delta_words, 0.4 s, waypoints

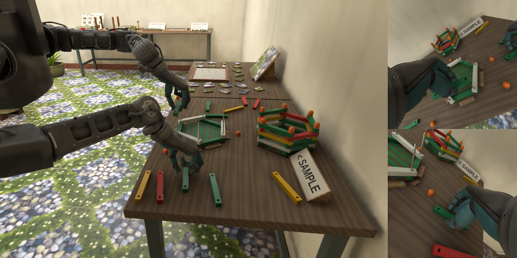R -30 451 578, 0 100 0, 100 0 1, 27, tips 15 26 124, 24 68 126, 6 68 126, -10 40 66. L -65 357 830, 0 100 -2, -100 0 6, 11, tips 15 -33 124, 24 -59 126, 7 -60 125, -10 -43 56. Base. Camera 1280, 0 48 88, 100 1 0

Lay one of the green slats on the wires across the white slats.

R down 12 tipaway 0 open 1t500500500i500501500m500500500r500500500 L right 2 down 35 close 11t502483494i498509496m499508496r500500500 B500500500
